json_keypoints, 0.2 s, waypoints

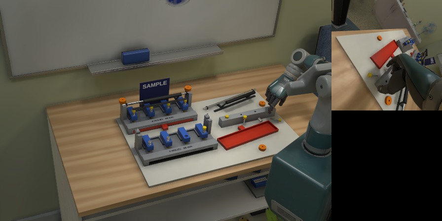R 452 -475 75, 15 0 -99, -2 100 0, 45, tips 15 5 125, 16 86 125, 6 44 75, -10 40 66, -21 39 60. Camera -320 953 1197, 56 -57 -60, -69 -72 4
{"arm": {"points": [433.4, -475.2, 193.9, 452.3, -507.5, 75.4, 450.9, -442.9, 75.2], "thumb": [15.3, 5.1, 124.6], "index": [15.6, 85.9, 125.3], "middle": [5.9, 43.6, 74.6], "ring": [-9.7, 40.3, 66.1], "little": [-21.3, 39.3, 59.8]}}

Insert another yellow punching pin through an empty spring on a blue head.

{"arm": {"points": [407.7, -483.9, 186.6, 446.9, -501.9, 72.3, 440.2, -456.0, 72.1], "thumb": [15.3, 18.1, 124.4], "index": [15.6, 73.1, 125.3], "middle": [6.7, 43.7, 74.2], "ring": [-9.7, 40.3, 65.5], "little": [-21.1, 39.3, 59.9]}}
